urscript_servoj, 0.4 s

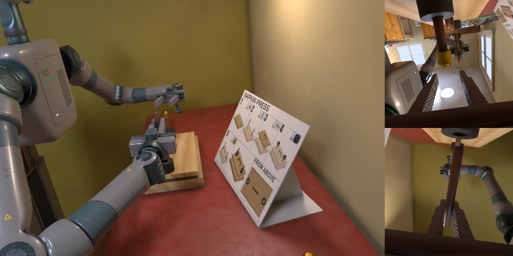R joints 24 51 -48 125 -38 30 -86, 432 -34 237, 5 99 11, -100 5 3, 16. L joints 11 56 -18 102 150 -81 91, 429 245 219, -18 -98 7, 98 -19 0, 51. Torso joints 752. Base. Camera 557 -965 565, -2 93 -36, 99 -3 -14
servoj([0.4178, 0.8877, -0.8376, 2.1741, -0.6570, 0.5307, -1.4937]) # right
rq_move(222) # right
servoj([0.1918, 0.9697, -0.3210, 1.7732, 2.6166, -1.4072, 1.5925]) # left
rq_move(153) # left
set_torso([0.752])
set_base([0.000, 0.000, 0.0000])

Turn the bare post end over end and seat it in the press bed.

servoj([0.4634, 0.9233, -0.9123, 2.1960, -0.5753, 0.4627, -1.3390]) # right
rq_move(255) # right
servoj([0.3812, 1.0330, -0.4019, 1.8390, 2.4523, -1.4465, 1.7168]) # left
rq_move(150) # left
set_torso([0.751])
set_base([0.000, 0.000, -0.0002])
